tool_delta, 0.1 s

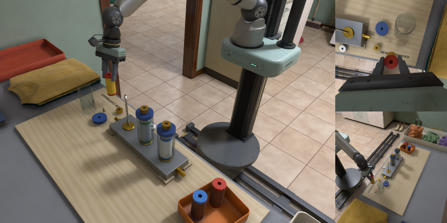R -223 547 897, -14 97 -22, -86 0 52, 36. Base. Camera 688, 1 63 78, 100 -1 0

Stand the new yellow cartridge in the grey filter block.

R527471470500500500492 B500500500
